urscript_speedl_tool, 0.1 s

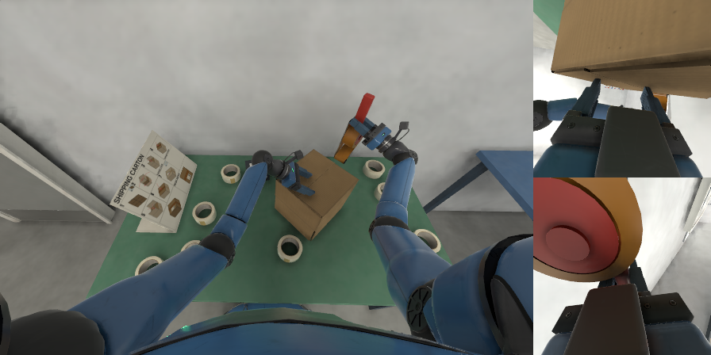R 342 466 635, -69 -26 68, -71 3 -70, 26. L 167 635 456, 81 58 -1, 2 0 100, 74. Base. Camera 899, 0 79 61, 100 0 0

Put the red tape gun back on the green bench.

speedl(in_tool([0.165, 0.010, -0.029, 0.15, 0.01, 0.23]), a=5) # right
rq_move(255) # right
speedl(in_tool([0.034, 0.001, 0.011, 0.00, 0.00, 0.00]), a=5) # left
rq_move(55) # left
set_base([0.000, 0.000, 0.00])
